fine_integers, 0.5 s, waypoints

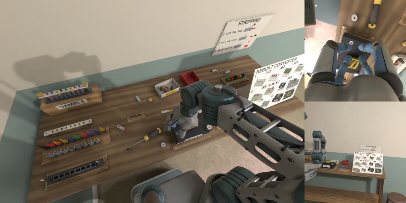R 159 380 143, 1 0 -100, 47 88 1, 36, tips 0 -28 157, 27 0 157, 0 27 157, -27 0 157. Base. Head 70 58. Camera -36 228 697, 18 50 -85, 94 -34 0
15936,37992,14307,7555,30427,104,3573,0,-2761,15714,2691,0,15720,0,2712,15702,-2726,0,15721,0,0,0,12204,10118

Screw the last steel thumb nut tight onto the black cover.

8253,35377,12694,-7435,30494,-56,3585,0,-2767,15711,2662,0,15675,0,2687,15726,-2737,0,15716,-7,2,0,12191,10119
